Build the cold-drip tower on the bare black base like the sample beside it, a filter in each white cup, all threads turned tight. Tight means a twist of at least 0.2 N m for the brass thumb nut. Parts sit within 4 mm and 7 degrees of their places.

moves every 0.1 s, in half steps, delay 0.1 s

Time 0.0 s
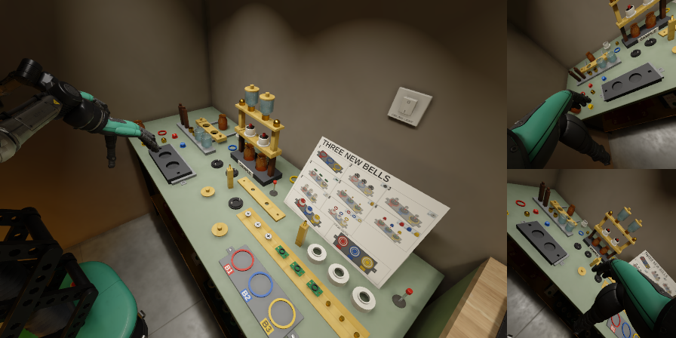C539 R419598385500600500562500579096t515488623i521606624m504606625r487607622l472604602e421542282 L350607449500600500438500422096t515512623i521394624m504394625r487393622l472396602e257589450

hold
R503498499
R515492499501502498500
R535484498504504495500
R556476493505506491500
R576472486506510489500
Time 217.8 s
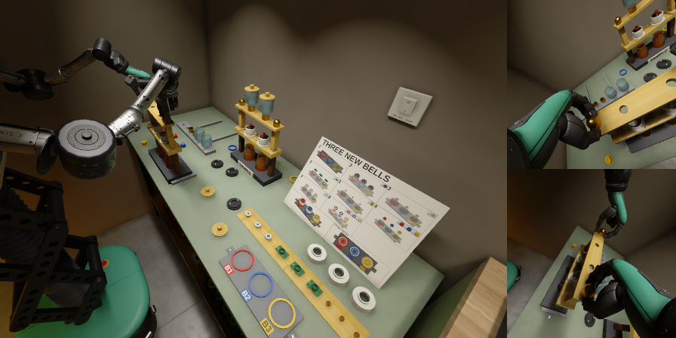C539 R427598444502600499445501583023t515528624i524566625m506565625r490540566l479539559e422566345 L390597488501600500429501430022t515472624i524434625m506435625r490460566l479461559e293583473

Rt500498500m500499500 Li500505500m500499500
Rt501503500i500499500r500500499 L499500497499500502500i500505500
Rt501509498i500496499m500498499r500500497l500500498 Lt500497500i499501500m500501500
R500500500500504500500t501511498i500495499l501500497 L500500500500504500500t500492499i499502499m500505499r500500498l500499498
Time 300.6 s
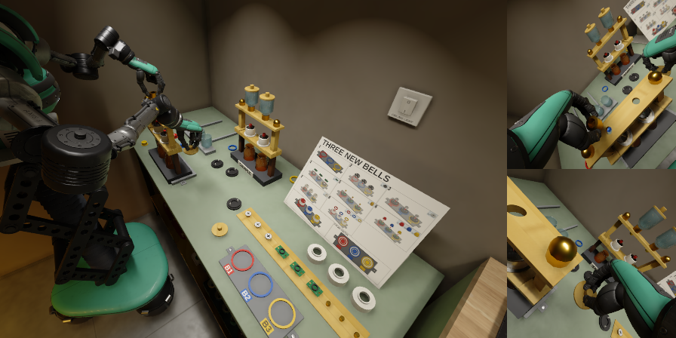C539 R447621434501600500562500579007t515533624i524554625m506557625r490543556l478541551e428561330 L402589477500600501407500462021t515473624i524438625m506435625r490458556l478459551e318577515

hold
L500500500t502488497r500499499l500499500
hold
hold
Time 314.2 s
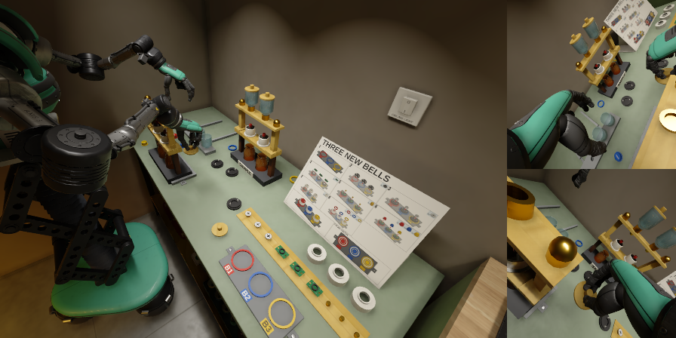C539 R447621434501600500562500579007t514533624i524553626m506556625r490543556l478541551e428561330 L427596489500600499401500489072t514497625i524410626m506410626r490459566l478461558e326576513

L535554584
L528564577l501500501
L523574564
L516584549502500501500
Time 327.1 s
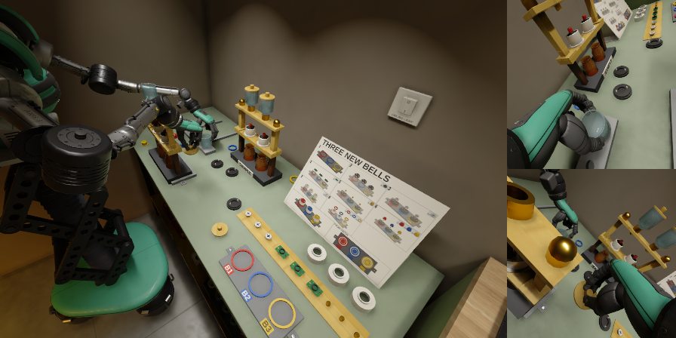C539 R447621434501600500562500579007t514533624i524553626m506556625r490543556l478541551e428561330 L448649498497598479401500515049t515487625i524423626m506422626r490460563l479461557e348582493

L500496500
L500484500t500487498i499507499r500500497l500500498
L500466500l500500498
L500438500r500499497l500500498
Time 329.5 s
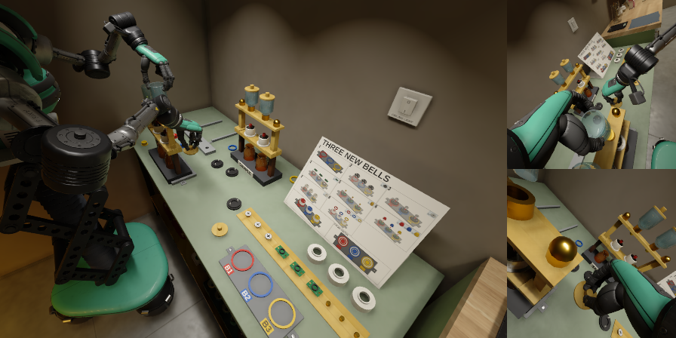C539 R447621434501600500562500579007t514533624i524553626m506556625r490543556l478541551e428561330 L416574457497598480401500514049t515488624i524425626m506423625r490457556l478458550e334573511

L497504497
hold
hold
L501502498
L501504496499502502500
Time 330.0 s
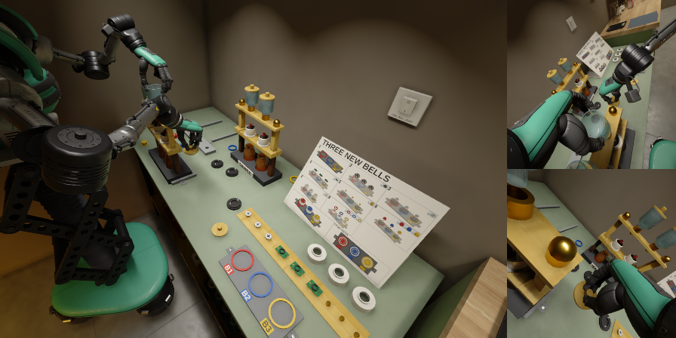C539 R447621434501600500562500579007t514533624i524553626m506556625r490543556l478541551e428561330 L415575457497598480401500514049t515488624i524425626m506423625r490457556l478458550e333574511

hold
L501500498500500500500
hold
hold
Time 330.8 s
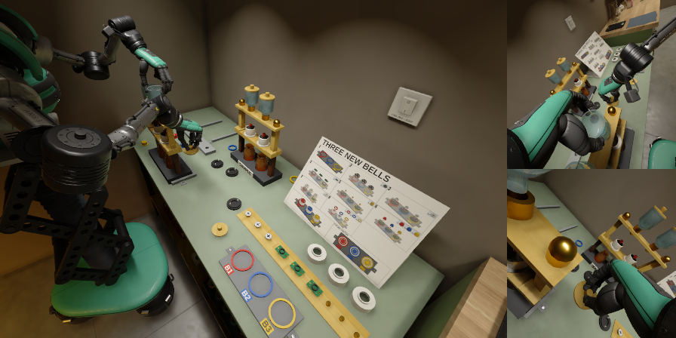C539 R447621434501600500562500579007t514533624i524553626m506556625r490543556l478541551e428561330 L415577456496598480401499515049t515488624i524425626m506423625r490457556l478458550e333574511

L500510500
L499510502
L500498500
L500498500
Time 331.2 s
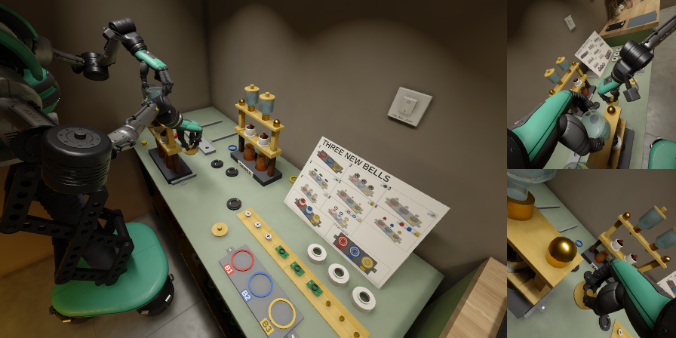C539 R447621434501600500562500579007t514533624i524553626m506556625r490543556l478541551e428561330 L415578456496598479401500515048t515488624i524425625m506423625r490457556l478458550e332575511

hold
hold
hold
hold
hold
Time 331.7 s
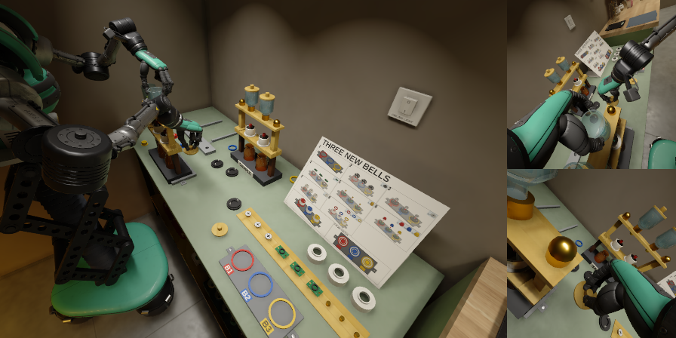C539 R447621434501600500562500579007t514533624i524553626m506556625r490543556l478541551e428561330 L415578456496598480401499515049t515488624i524425625m506423625r490457556l478458550e332575511

L498496499
L497492501
hold
L500496500
L500500500
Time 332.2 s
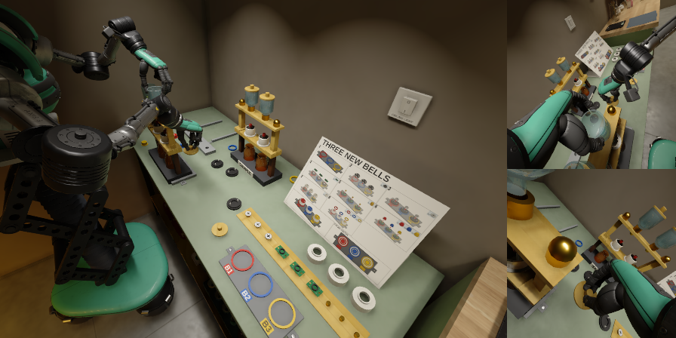C539 R447621434501600500562500579007t514533624i524553626m506556625r490543556l478541551e428561330 L415577456496598480401499515049t515488624i524425625m506423625r490457556l478458550e332574511

L500506500
L500510500
L500510500
L498510499
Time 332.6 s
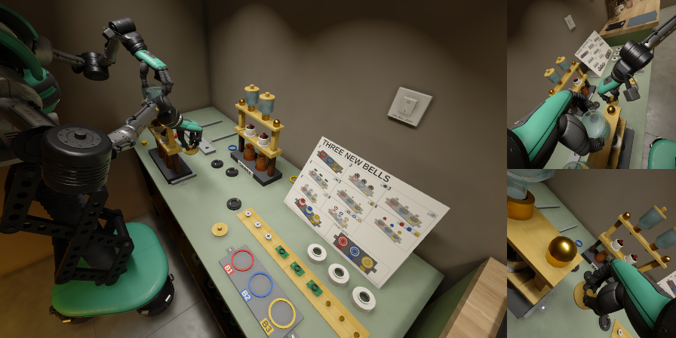C539 R447621434501600500562500579007t514533624i524553626m506556625r490543556l478541551e428561330 L415578456496598480401499515049t515488624i524425625m506423625r490457556l478458550e332575511

L498510499
L500508500
L500508500
L500506500
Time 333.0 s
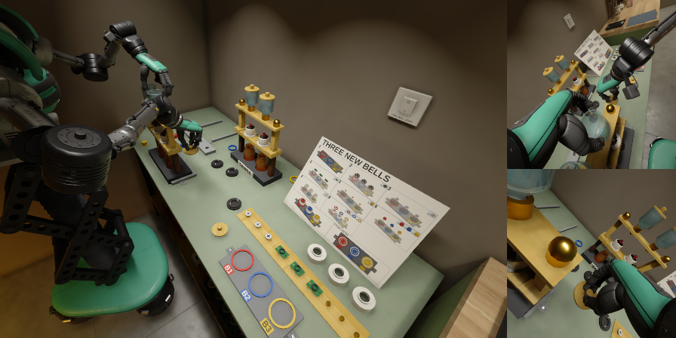C539 R447621434501600500562500579007t514533624i524553626m506556625r490543556l478541551e428561330 L415580456496598480401499515049t515488624i524425625m506423625r490457556l478458550e331576511

hold
hold
Lt501488499m500505499
L498500499t500495500i500503500m500502500
Lt500501500i500499500m500499500
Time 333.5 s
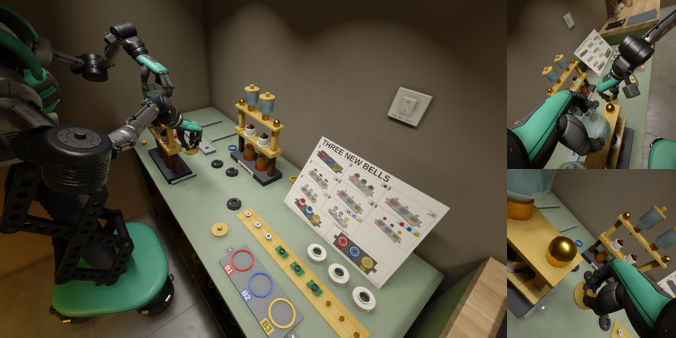C539 R447621434501600500562500579007t514533624i524553626m506556625r490543556l478541551e428561330 L415581456496598480401499515049t515488624i524425625m506423625r490457556l478458550e331576511

R500496500 L500498500t500501500i500499500
R497476501 L500488500t500502500i500498500m500498500
R494452504 L500476500t500502500i500498500m500498500
R491424507500498500500 L499472504t500504500i500496500m500496500
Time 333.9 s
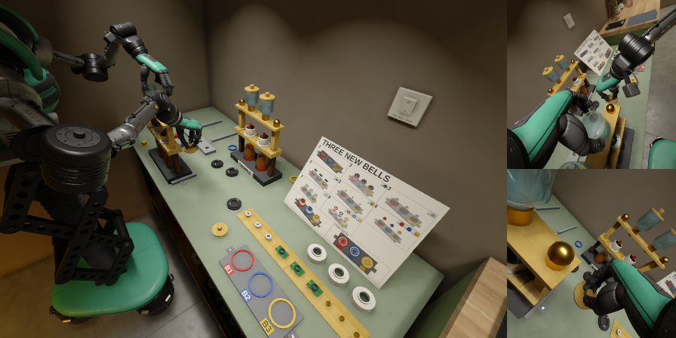C539 R447618435500600500562500579007t514533624i524553626m506556625r490543556l478541551e428561330 L415580456496598479401499515053t515490624i524423626m506421625r490457556l478458550e331576511

R489404511500496500500 L499472515t500507500i500489500m500491500r500500503l501502502
R487394512498494499500 L498476538t500504500r500501503l501502505
R486394514498492499500t502511497i498494498m500496498 L498482561500498500500m500494500r500502507l500501504
R485394518500492500500t502512496i498493497 L498488574503496499500t500499500r500501504l500501506
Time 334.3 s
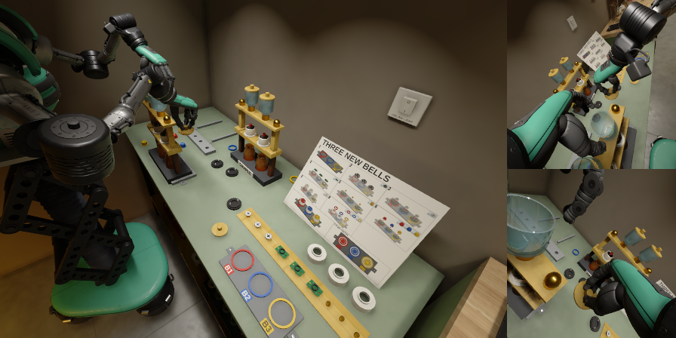C539 R444598437501600499559500580007t514533624i524553626m506556625r490543556l478541551e430557332 L415575461496598480401499515068t515496624i524413626m506413626r490458559l479460553e332573512

R482394519500490500500t502511497i498494498 L497494576504496500500
R479396522500490500500t501509497e523476541 L496496573507496498500r500500502l501501504
R476402525499490502500t501510497 L498498574509494499500
R472420530499492502500t501509497 L501500582511490500500r500500502
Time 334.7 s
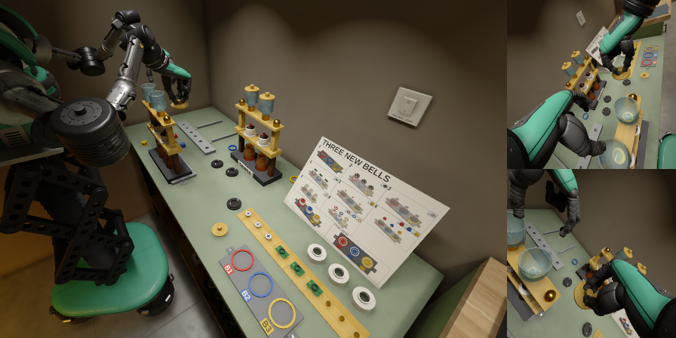C539 R440575441501600500554499584007t514533624i524554626m506557625r490543556l478541551e434552338 L414573477498599483401500511068t515495624i524412626m506412625r490459563l479461559e326571516

R469442537500492500500 L504502591513490499500r500500502
R458466548500492500500 L512510597513490499500
R444484558500492500500 L523518598515488499500
R430494565500492500500 L530532597513488499500r500501501
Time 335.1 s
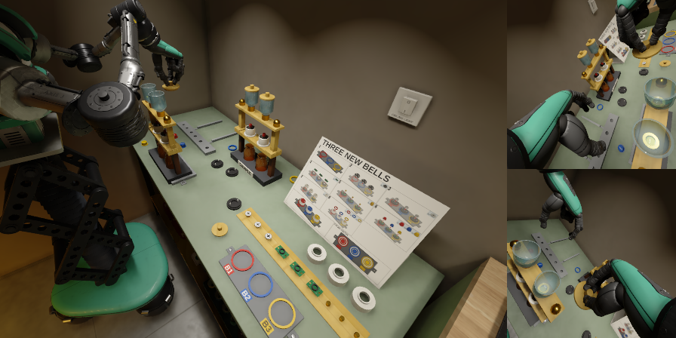C539 R432565450501600499548500588007t514533624i523553626m506556625r490543556l478541551e439550351 L416575497499600492400499504068t515495624i524412626m506412625r490459565l479461559e321569519

R422498571500492500500 L534542592511492498500
R417502571502492501500 L533552587509494499500
R416510569502492501500e493496591 L531554587506496500500
R421516566500492500500 L527546585
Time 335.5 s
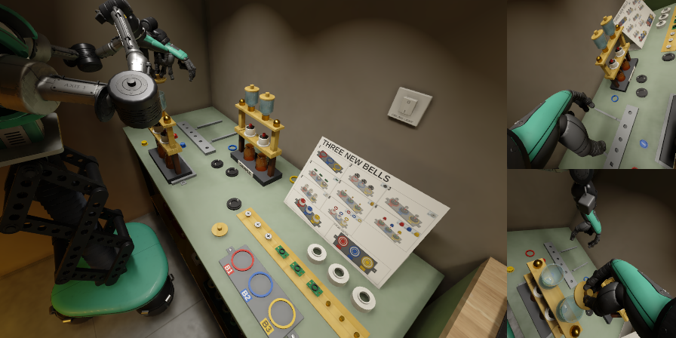C539 R415565465501600499543500590007t514533624i523553626m506556625r490543556l478541551e440551371 L423584517500600499400500498068t515495624i524412626m506412625r490460566l479461559e321568519

R432522560500494500500 L524530582
R451526544502496501500 L517512568
R472528524 L510500547
R488518508 L505496521
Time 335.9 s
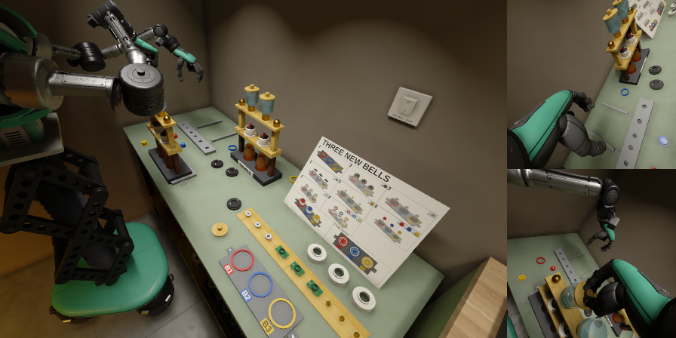C539 R403570476501600499539500592007t514533624i523553626m506556625r490543556l478541551e437551386 L428589533500600499400500498068t515495624i524412626m506412625r490460566l479461559e325567518

hold
hold
L500500500
hold
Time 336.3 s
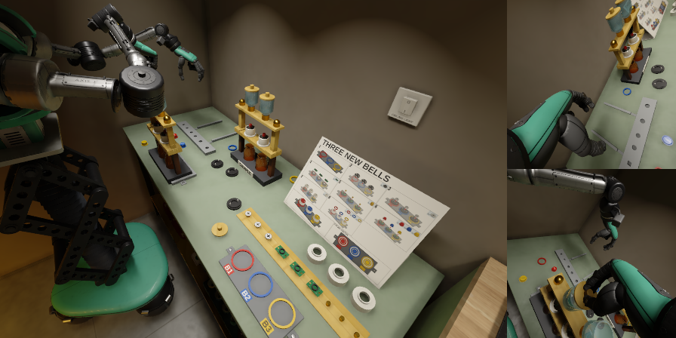C539 R402572477501600500540500592007t514533624i523553626m506556625r490543556l478541551e437552388 L428589534500600499400500498068t515495624i524412626m506412625r490460566l479461559e326566518

R498500499
R496500499502498501500
R497502497504500500500
R497500497504500500500
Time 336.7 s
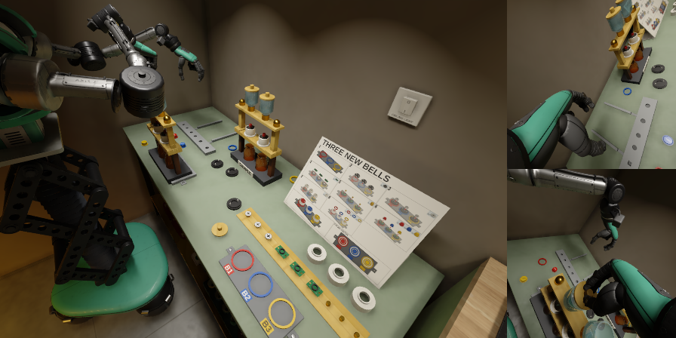C539 R402572477501600501539499592007t514533624i523553626m506556625r490543556l478541551e437553387 L428589535500600499400500498068t515495624i524412626m506412625r490460566l479461559e326566518

R498500499
R500504500
R500508500
R500510500
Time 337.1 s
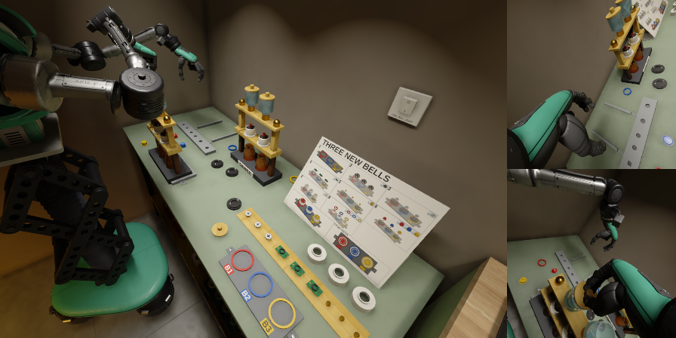C539 R401573477501600502539498592007t514533624i523553626m506556625r490543556l478541551e437553386 L428589535500600499400500498068t515495624i524412626m506412625r490460566l479461559e326566518

R500510500
R500510500
R498508499
hold
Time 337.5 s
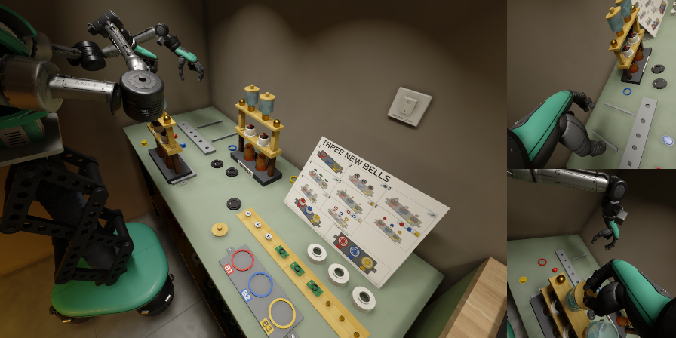C539 R401575477501600502539498592007t514533624i523553626m506556625r490543556l478541551e437554386 L428589535500600499400500498068t515495624i524412626m506412625r490460566l479461559e326566518

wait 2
Rt501504499i499497499m500498499
R501500498500502500500t501500500i500499500m500499500
Rt500499500i500501500m500501500
R500496500500500500500t500499500i500502500m500502500
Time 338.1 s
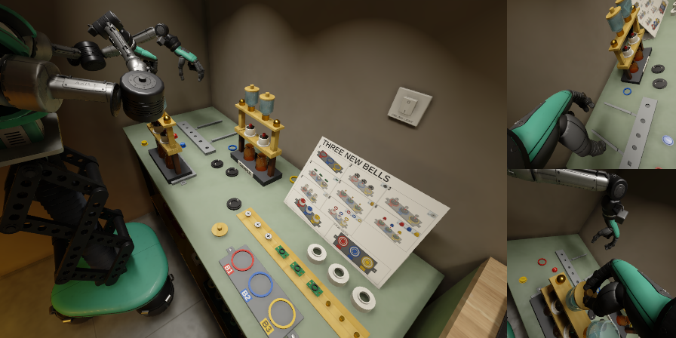C539 R401575477501600502540498592009t514532624i524554626m506557625r490543556l478541551e437555386 L428589535500600499400500498068t515495624i524412626m506412625r490460566l479461559e326566518

R500482500t500498500i500503500m500503500
R501464498t500501500i500500499m500499500
R509446488t500496500i500505500m500505500r500500501l500500501
R517436477t500490500i500514500m500511500r500500503
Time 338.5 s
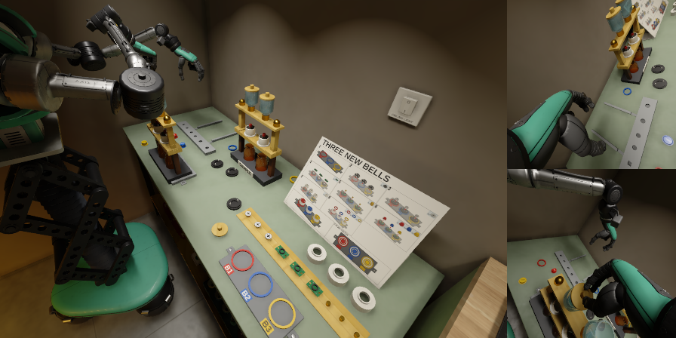C539 R402570476501600502539498592011t514530624i524556626m506558626r490543556l478541551e437553386 L428589535500600499400500498068t515495624i524412626m506412625r490460566l479461559e326566518

R533448459t500491500i500515500r500499504l501498505
R546470441t501496500r500498507l500499503e513486437
R558494426498500499500i500504500l501498506e514500407
R566512416r500500503e508508390
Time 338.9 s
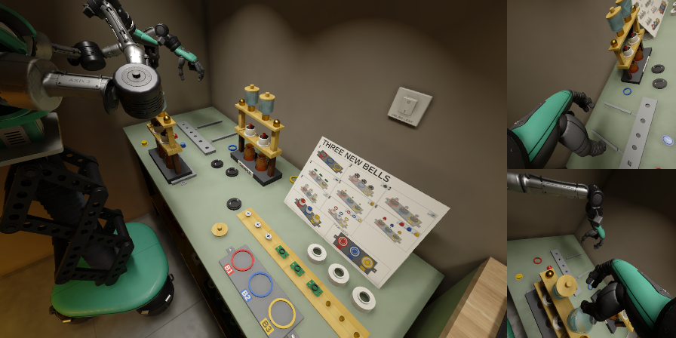C539 R409561467501600502540498592033t515522624i524570626m506570626r490541562l478540555e439549379 L428589535500600499400500498068t515495624i524412626m506412625r490460566l479461559e326566518

R568526412r500500502l501499504
R565530413498500499500r500500502
R564530415
R562534415
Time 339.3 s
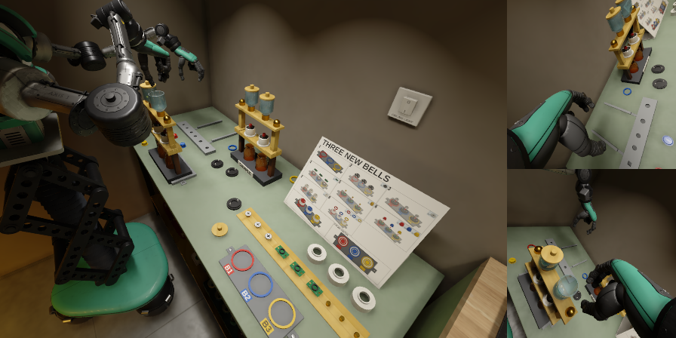C539 R424566448501600502540498592032t515523624i524571626m506570626r490541565l479539559e439552354 L429589535500600499400500498068t515495624i524412626m506412625r490460566l479461559e326566518

R562538415498498499500
R562540415
R562540416498500499500
R559540418
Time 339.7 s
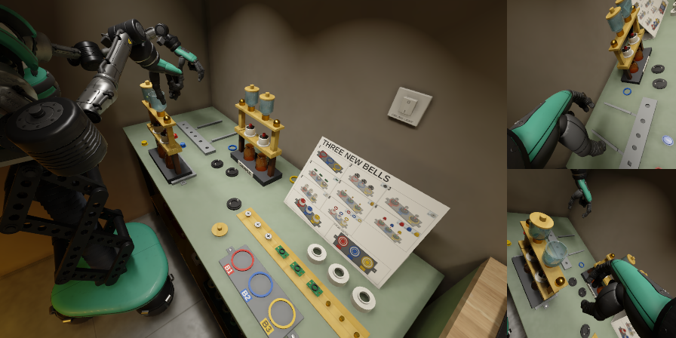C539 R437574430501600502539498592032t515523624i524571626m506570626r490541566l479539560e429549327 L428589535500600499400500498068t515495624i524412626m506412625r490460566l479461559e326566518

R559542418497500501500
R559544418
R561546418498500499500
R561546418498500499500
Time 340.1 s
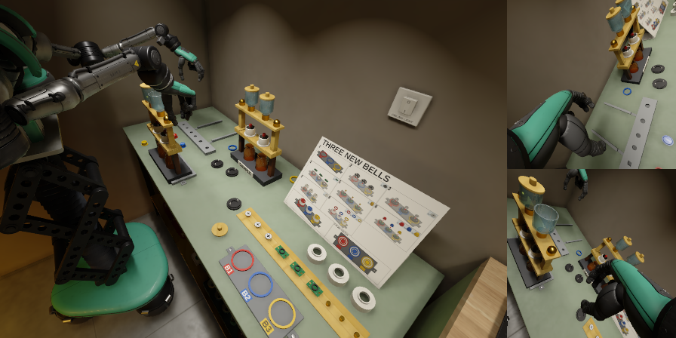C539 R450583412501600501539499592032t515523624i524571626m506570626r490541566l479539560e416537310 L428589535500600499400500498068t515495624i524412626m506412625r490460566l479461559e326566518

R560548420e465474478
R560550422
R559554424
R558560426
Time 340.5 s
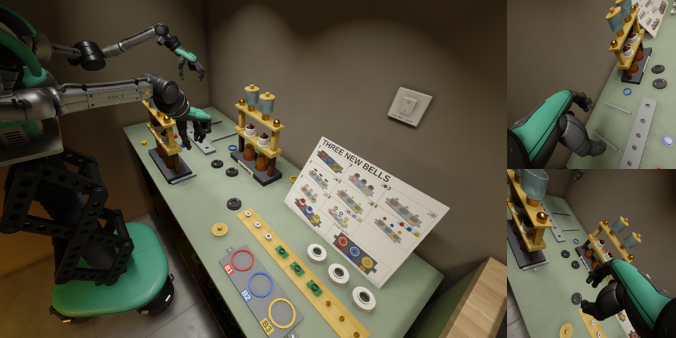C539 R463594395502600500540499592032t515523624i524571626m506570626r490541566l479539560e408530305 L428589535500600499400500498068t515495624i524412626m506412625r490460566l479461559e326566518

R555566433498498499500
R549574439
R540586451
R532596461500500500500
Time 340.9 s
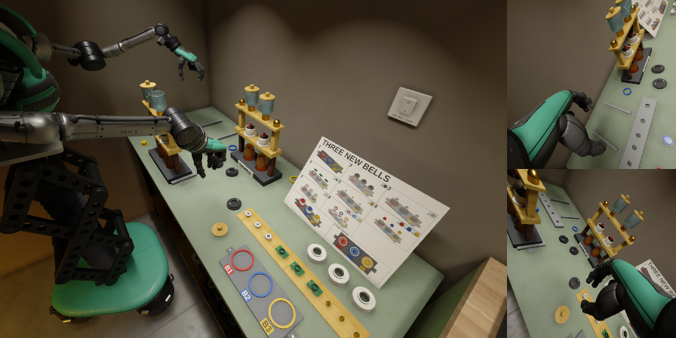C539 R474609380502600499539500592032t515523624i524571626m506570626r490541566l479539560e408531305 L428589535500600499400500498068t515495624i524412626m506412625r490460566l479461559e326566518

R524604471
R517606479
R510608485
R509608488
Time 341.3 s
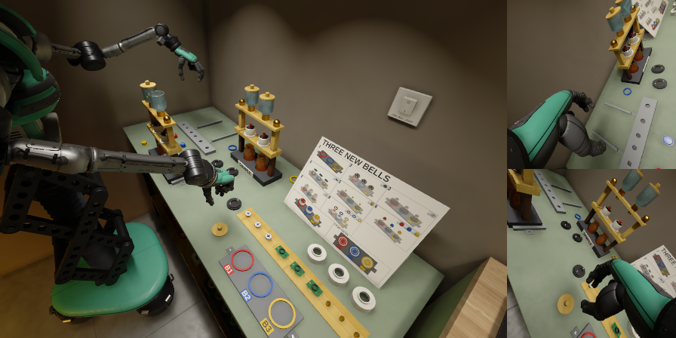C539 R479631374502600499539500592032t515523624i524571626m506570626r490541566l479539560e414539309 L428589535500600499400500498068t515495624i524412626m506412625r490460566l479461559e326566518

R505604493
R501596496
R499576497
R501552498501502498500
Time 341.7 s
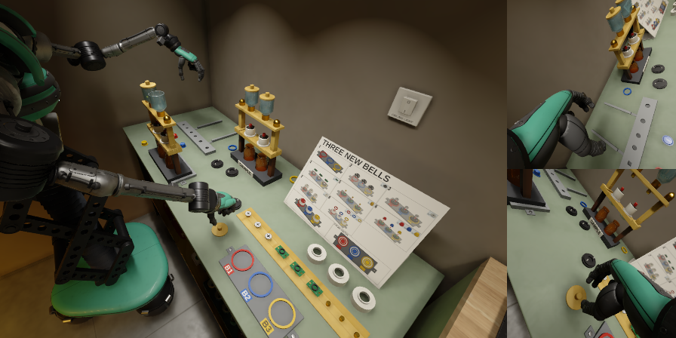C539 R481653372502600498539501592032t515523624i524571626m506570626r490541566l479539560e419550315 L428589535500600499400500498068t515495624i524412626m506412625r490460566l479461559e326566518

R500524500
hold
R500498500
hold
R500500500t500503500i500496500m500497500
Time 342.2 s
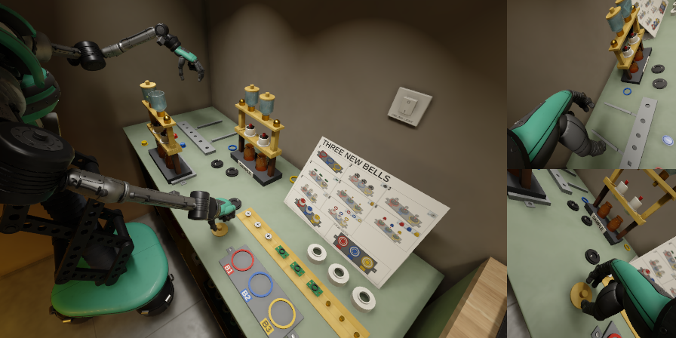C539 R481658372503600498540500592032t515523624i524571626m506570626r490541566l479539560e420554317 L428589535500600499400500498068t515495624i524412626m506412625r490460566l479461559e326566518

R500510500t500505500i500493500m500495500
R502520501m500495500
R501524503t500504500i500493500m500494500
R501522503502500501500t500504500i500493500m500494500
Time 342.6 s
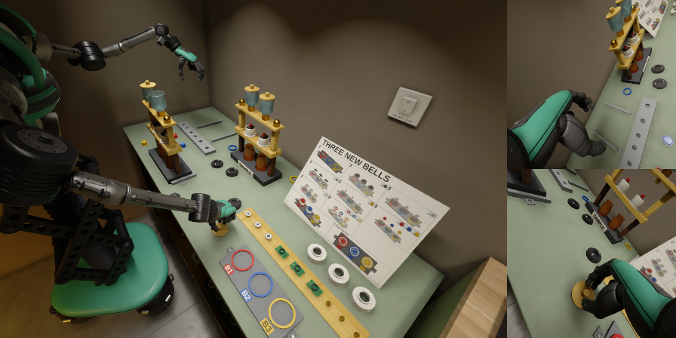C539 R481661372502600498540501592022t515527624i524564626m506565626r490541566l479539560e420555318 L428589535500600499400500498068t515495624i524412626m506412625r490460566l479461559e326566518

R500512500t500504500i500493500m500494500
Rt500504500i500493499m500494499
Rt500504500i500493499m500494499
Rt500504500i500493500m500495500
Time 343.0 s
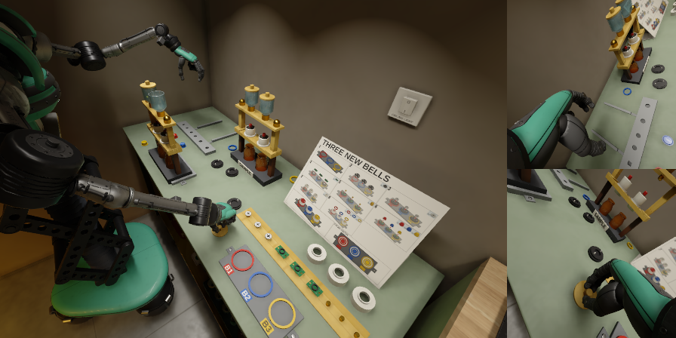C539 R481663372502600499540500592011t515531624i524556626m506558625r490541566l479539560e421558319 L428589535500600499400500498068t515495624i524412626m506412625r490460566l479461559e326566518

Rt500501500i500499500m501500500
Rt500506498i499498498m500499499l500500499
Rt501511497i498496497m500497498r500500497l500500498
Rm499496498l501500497
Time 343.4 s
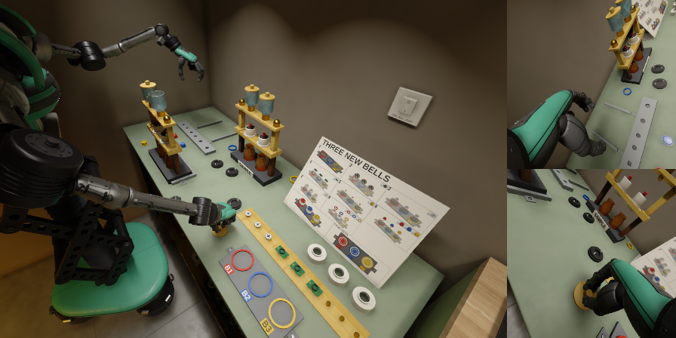C539 R481663372502600499540500592008t515532625i524554626m506557625r490541566l479539559e421558319 L428589535500600499400500498068t515495624i524412626m506412625r490460566l479461559e326566518

Rt501508498i499497498r500500497
Rm500496498r500500497l501501497
R500496500
R500480500500498500500r500500497l501501498
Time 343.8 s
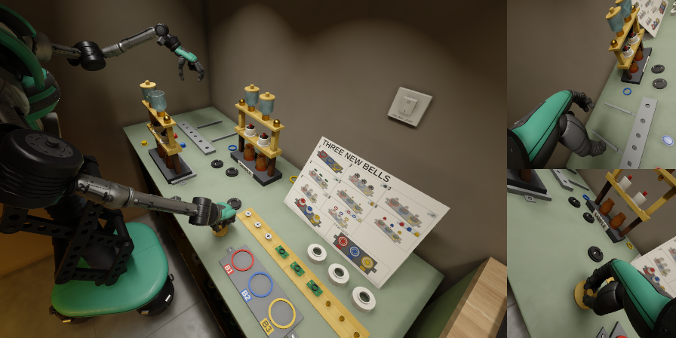C539 R481663372502600499540500592007t515533624i524555625m506557625r490541562l479539556e421558319 L428589535500600499400500498068t515495624i524412626m506412625r490460566l479461559e326566518

R500458500500496500500r500501497l500500498
R499428502498494499500t501508497i499496498l500500498
R499404504500492500500r500501497l500500498
R497392503500490500500i499495499m500495498l500501498
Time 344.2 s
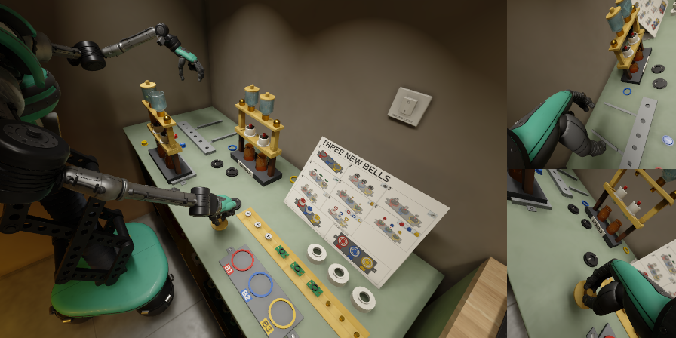C539 R481652373503600499537500593007t516533624i524555625m506557625r490541559l479540553e420552316 L428589535500600499400500498068t515495624i524412626m506412625r490460566l479461559e326566518

R494390504499488502500t500510497r500501498
R493390508499486502500i499494498
R491390512500486500500r500501499l500501499
R488392515500486500500
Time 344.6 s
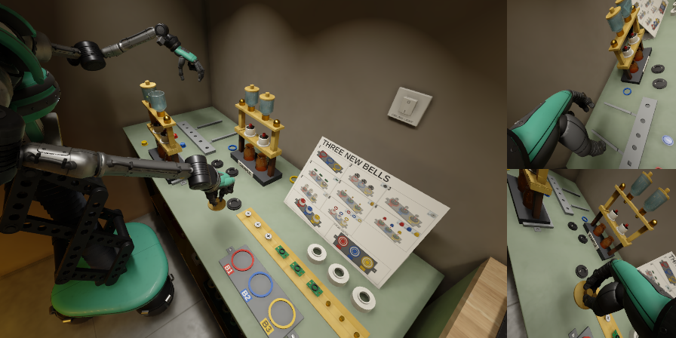C539 R479629374502600499529500596007t515533624i524554625m506557625r490542557l478541551e415541310 L428589535500600499400500498068t515495624i524412626m506412625r490460566l479461559e326566518

R485392518499484502500e480478484
R476396525499484502500
R468400533499484502500
R458412542499482502500
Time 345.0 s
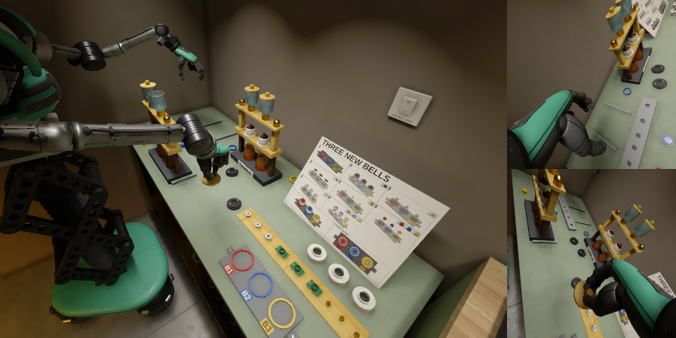C539 R475606379503600499518500598007t515533624i524554625m506557625r490543556l478542551e411535306 L428589535500600499400500498068t515495624i524412626m506412625r490460566l479461559e326566518

R450420552502482501500
R447428561502484501500
R447432567500484500500t501510497i498496498m499494497
R447436572499486502500
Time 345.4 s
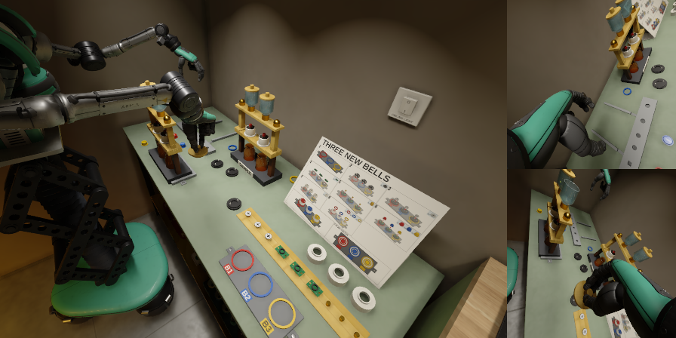C539 R464589391502600500505500600007t515533624i524554625m506557625r490543556l478542551e409533306 L428589535500600499400500498068t515495624i524412626m506412625r490460566l479461559e326566518

R450438575499486502500
R452442580502488501500
R455446584502488501500
R455450585500490500500
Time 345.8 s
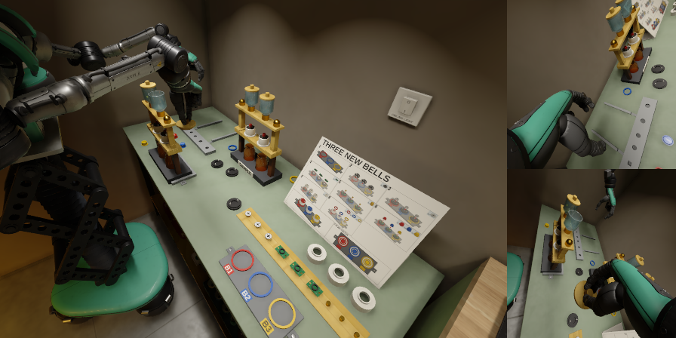C539 R454576408502600500495500600007t515533624i523555625m506556625r490543556l478542551e416537310 L428589535500600499400500498068t515495624i524412626m506412625r490460566l479461559e326566518

R450454586500492500500
R446462586502494501500e552524567
R441468587502496501500
R435478587
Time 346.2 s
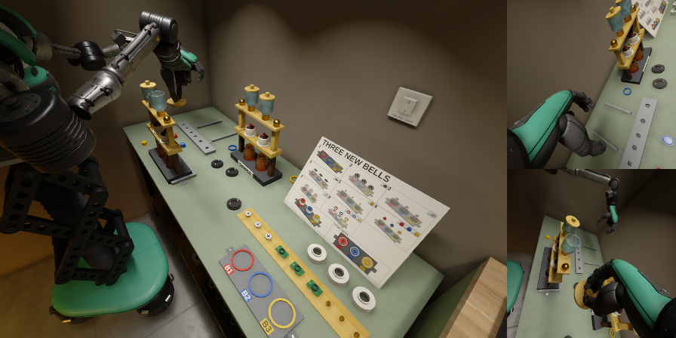C539 R443567427501600500489500599007t515533624i523555625m506556625r490543556l478542551e428544324 L428589535500600499400500498068t515495624i524412626m506412625r490460566l479461559e326566518

R429486584502498501500
R428494582
R427502579502500501500
R431510574
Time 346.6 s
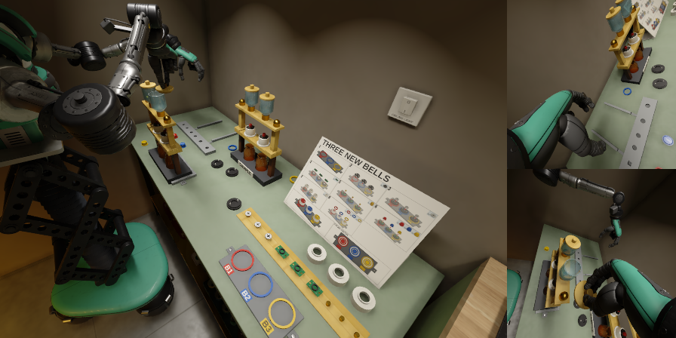C539 R428565445501600500488500599007t515533624i523555625m506556625r490543556l478542551e436548341 L428589535500600499400500498068t515495624i524412626m506412625r490460566l479461559e326566518

R437518566
R455524545
R476528525
R490518509
